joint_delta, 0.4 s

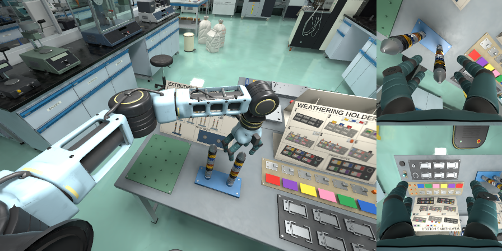R joints 17 112 2 108 -63 101 107, 359 -427 432, 0 0 -100, 0 100 0, 112, tips 19 -66 131, 19 66 131, -19 66 131, -19 -66 131. L joints 84 5 -84 75 83 -93 -164, 481 -43 239, 0 0 -100, 60 -80 0, 64, tips 19 41 131, 19 -39 131, -19 -38 131, -19 39 131. Torso joints 773. Base. Head 19 46. Camera 130 24 687, 66 23 -72, 32 -95 0

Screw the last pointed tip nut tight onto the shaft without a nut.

L500501499505496500524489t500494500i500505500m500505500r500495500 B500500500
